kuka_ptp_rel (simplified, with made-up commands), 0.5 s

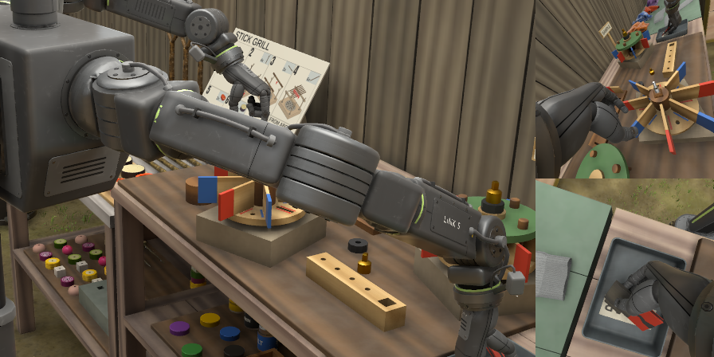R joints 98 87 -127 87 75 -61 -138, 390 -622 33, 51 -52 -68, -66 27 -70, 1, tips 13 31 104, 18 46 106, 4 44 105, -11 40 103, -23 41 92. L joints 106 39 -111 104 108 -39 3, 500 42 199, -15 -10 -98, -55 84 0, 17, tips 13 -19 105, 13 -60 105, 6 -37 62, -8 -34 55, -17 -33 50. Torso joints 713. Base. Camera -557 -1137 705, 64 68 -36, 74 -68 3

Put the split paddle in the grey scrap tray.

R: PTP_REL {A1 0.04, A2 0.03, A3 0.08, A4 0.30, A5 -0.15, A6 -0.18, A7 0.27}
R: GRIP(0.6)
